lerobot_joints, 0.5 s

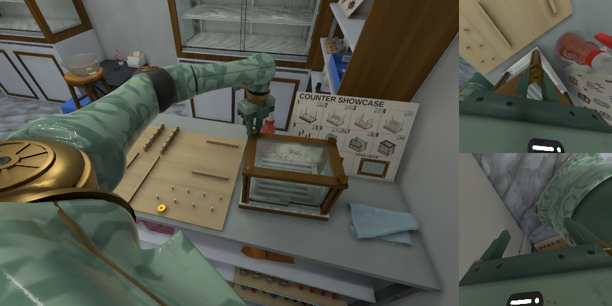R joints -39 9 -10 76 10 -39 5, -9 -254 641, 1 0 -100, -32 95 -1, 110. L joints 78 46 -80 66 114 -104 -54, 543 379 1071, -1 0 -100, 96 -27 -1, 24. Torso joints 475. Base. Camera 87 55 1516, 51 49 -71, 69 -72 0
{"right_j1.pos": -38.6, "right_j2.pos": 8.7, "right_j3.pos": -9.8, "right_j4.pos": 75.9, "right_j5.pos": 9.8, "right_j6.pos": -39.2, "right_j7.pos": 4.6, "right_grip.pos": 100, "left_j1.pos": 78.1, "left_j2.pos": 46.2, "left_j3.pos": -79.8, "left_j4.pos": 65.8, "left_j5.pos": 114.4, "left_j6.pos": -104.5, "left_j7.pos": -53.8, "left_grip.pos": 22, "t1.pos": 475.2, "forward.pos": 0.0, "left.pos": 0.0, "turn_left.pos": 0.0}

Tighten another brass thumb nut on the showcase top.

{"right_j1.pos": -38.5, "right_j2.pos": 8.6, "right_j3.pos": -9.7, "right_j4.pos": 75.9, "right_j5.pos": 9.8, "right_j6.pos": -39.4, "right_j7.pos": 4.7, "right_grip.pos": 100, "left_j1.pos": 73.4, "left_j2.pos": 45.3, "left_j3.pos": -70.9, "left_j4.pos": 65.5, "left_j5.pos": 111.1, "left_j6.pos": -109.1, "left_j7.pos": -116.5, "left_grip.pos": 15, "t1.pos": 475.4, "forward.pos": 0.0, "left.pos": 0.0, "turn_left.pos": 0.0}
